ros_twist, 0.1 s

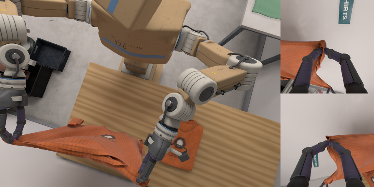R 583 -194 752, 96 18 -21, -21 -4 -98, 0, tips 0 -3 144, 0 8 149. L 579 194 753, 97 -16 -21, 20 -4 98, 0, tips 0 -4 142, 0 -13 150. Base. Camera 388 135 1216, -10 -3 -99, -31 95 0

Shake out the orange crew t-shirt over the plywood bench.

right_twist: {linear: {x: 0.000, y: 0.000, z: 0.000}, angular: {x: 0.00, y: 0.00, z: 0.00}}
right_gripper: {position: 0.000}
right_thumb: {thumb_x: 0.000, thumb_y: 0.000, thumb_z: 0.000}
right_index: {index_x: 0.000, index_y: 0.000, index_z: 0.000}
left_twist: {linear: {x: 0.000, y: 0.000, z: 0.000}, angular: {x: 0.00, y: 0.00, z: 0.00}}
left_gripper: {position: 0.000}
left_thumb: {thumb_x: 0.000, thumb_y: 0.000, thumb_z: 0.000}
left_index: {index_x: 0.000, index_y: 0.000, index_z: 0.000}
cmd_vel: {linear: {x: 0.000, y: 0.000}, angular: {z: 0.00}}
